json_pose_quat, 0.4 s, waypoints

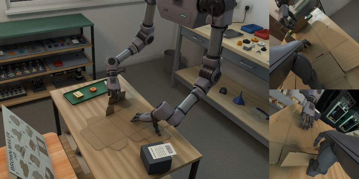R 336 -151 833, 6 11 -99, 45 89 12, 27, tips 17 19 107, 24 77 109, 5 44 75, -11 40 66, -27 38 60. L 314 112 774, 1 0 -100, -4 100 0, 96, tips 16 38 106, 29 -132 105, 5 -136 104, -19 -132 102, -44 -123 85. Base. Camera 1106 877 1742, -56 -63 -54, -77 64 4
{"right": {"position": [0.336, -0.151, 0.833], "rotation": [0.016, 0.231, 0.971, 0.059], "gripper": 0.027, "thumb": [0.017, 0.019, 0.107], "index": [0.024, 0.077, 0.109], "middle": [0.005, 0.044, 0.075], "ring": [-0.011, 0.040, 0.066], "little": [-0.027, 0.038, 0.060]}, "left": {"position": [0.314, 0.112, 0.774], "rotation": [0.006, -0.019, 1.000, 0.001], "gripper": 0.096, "thumb": [0.016, 0.038, 0.106], "index": [0.029, -0.132, 0.105], "middle": [0.005, -0.136, 0.104], "ring": [-0.019, -0.132, 0.102], "little": [-0.044, -0.123, 0.085]}, "base": [0.000, 0.000, 0.000]}

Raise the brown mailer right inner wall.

{"right": {"position": [0.335, -0.111, 0.862], "rotation": [0.014, 0.236, 0.970, 0.063], "gripper": 0.025, "thumb": [0.018, 0.020, 0.107]}, "left": {"position": [0.306, 0.114, 0.754], "rotation": [-0.001, -0.012, 1.000, 0.001], "thumb": [0.011, 0.034, 0.108], "index": [0.029, -0.131, 0.106], "middle": [0.005, -0.125, 0.113], "little": [-0.045, -0.125, 0.082]}}
